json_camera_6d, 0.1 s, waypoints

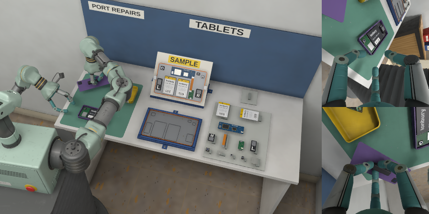R -326 -138 1906, -1 61 80, -94 27 -22, 13, tips 0 -13 146, 13 8 146, -14 8 146. L -439 -11 1813, 74 60 30, 56 -31 -76, 50, tips 0 33 147, 29 -17 147, -29 -16 147. Base. Camera 1499, 0 -61 -79
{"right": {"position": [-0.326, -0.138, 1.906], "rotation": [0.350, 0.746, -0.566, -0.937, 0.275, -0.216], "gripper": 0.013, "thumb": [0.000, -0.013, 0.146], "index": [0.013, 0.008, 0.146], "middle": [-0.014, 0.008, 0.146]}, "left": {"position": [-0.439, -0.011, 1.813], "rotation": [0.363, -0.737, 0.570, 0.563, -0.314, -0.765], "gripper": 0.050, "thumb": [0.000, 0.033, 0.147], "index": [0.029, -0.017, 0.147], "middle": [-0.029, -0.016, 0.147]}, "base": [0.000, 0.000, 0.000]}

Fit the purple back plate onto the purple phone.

{"right": {"position": [-0.316, -0.073, 1.843], "rotation": [0.025, 0.798, -0.602, -0.999, 0.006, -0.033], "gripper": 0.001, "thumb": [0.000, -0.005, 0.142], "index": [0.000, 0.001, 0.139], "middle": [-0.001, 0.001, 0.139]}, "left": {"position": [-0.438, -0.011, 1.814], "rotation": [0.366, -0.736, 0.570, 0.564, -0.312, -0.765], "gripper": 0.050, "thumb": [0.000, 0.032, 0.147], "index": [0.028, -0.016, 0.147], "middle": [-0.028, -0.016, 0.147]}, "base": [0.000, 0.000, 0.000]}
